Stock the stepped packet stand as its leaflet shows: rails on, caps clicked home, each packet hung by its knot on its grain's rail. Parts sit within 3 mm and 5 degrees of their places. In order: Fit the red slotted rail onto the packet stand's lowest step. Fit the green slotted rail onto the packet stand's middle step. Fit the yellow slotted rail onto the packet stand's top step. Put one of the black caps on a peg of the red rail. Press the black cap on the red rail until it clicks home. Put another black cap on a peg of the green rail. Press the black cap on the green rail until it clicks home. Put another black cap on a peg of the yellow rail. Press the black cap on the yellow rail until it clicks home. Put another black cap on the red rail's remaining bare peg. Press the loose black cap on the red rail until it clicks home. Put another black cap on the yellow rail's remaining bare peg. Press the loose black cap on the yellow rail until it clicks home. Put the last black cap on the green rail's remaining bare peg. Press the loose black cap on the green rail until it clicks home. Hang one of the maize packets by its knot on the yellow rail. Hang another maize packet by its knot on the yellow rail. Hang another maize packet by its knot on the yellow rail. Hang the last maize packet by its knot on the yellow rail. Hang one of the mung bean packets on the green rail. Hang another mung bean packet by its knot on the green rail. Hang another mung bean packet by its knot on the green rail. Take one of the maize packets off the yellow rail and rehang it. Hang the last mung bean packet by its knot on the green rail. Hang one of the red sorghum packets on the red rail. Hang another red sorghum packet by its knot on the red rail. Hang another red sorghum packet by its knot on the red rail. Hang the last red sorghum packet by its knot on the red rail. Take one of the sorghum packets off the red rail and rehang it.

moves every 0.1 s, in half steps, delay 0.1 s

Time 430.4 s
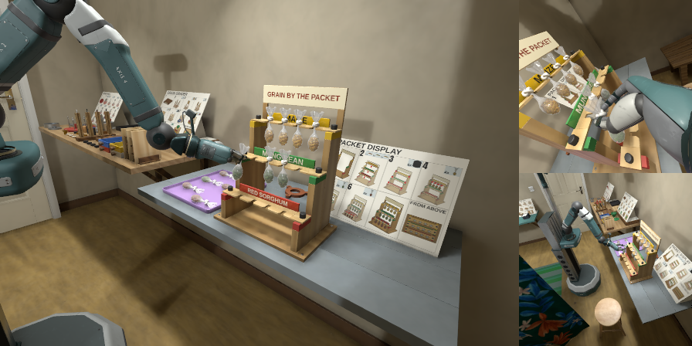C519 R488551443562528574574513433008t515532624i515564625m507545563e390460414

R511504503500500483500
R503504503500500494500
hold
R501500501
hold
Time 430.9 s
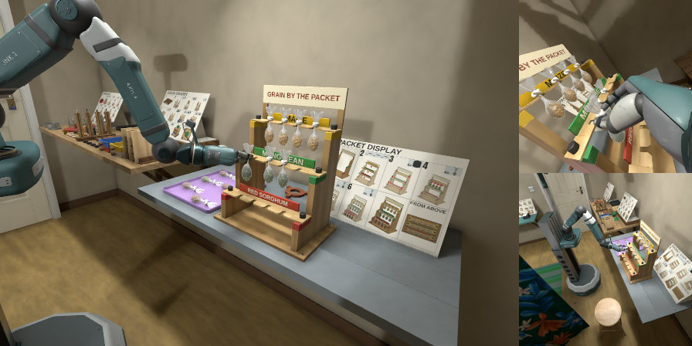C519 R492551443564520574575500434008t515532624i515564625m507545563e396465415

hold
R507502510504500496500
R514504520507498493500
R520506526507498496500
R521502524503498497500
R518502521501498499500
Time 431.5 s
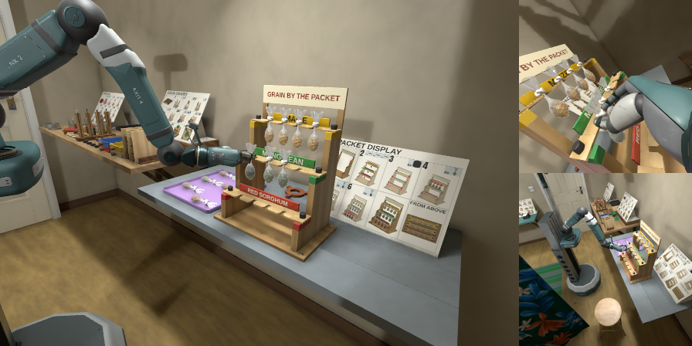C519 R494552447564515575576501435008t515532624i515564625m507545563e398469417

R514502520500498500500t500506499i501494499m500500499
R511504514t500502500i500498500m500500499
R507506510500498500500t500499500i500501500m500500501
Rt500497500i500503500m500500501
Rt500495500i500505500
